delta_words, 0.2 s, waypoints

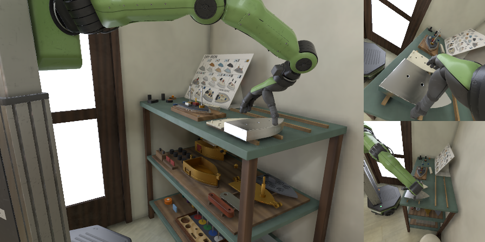R 241 188 741, -8 100 3, -44 -6 89, 96, tips 15 -24 116, 21 118 117, 4 118 118, -12 119 114. Base. Camera 1050, 0 26 97, 100 1 0

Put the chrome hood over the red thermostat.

R down 26 tipnear 1 cw 1 tipright 3t500500500i500500500m500500500r500500500 B500500500
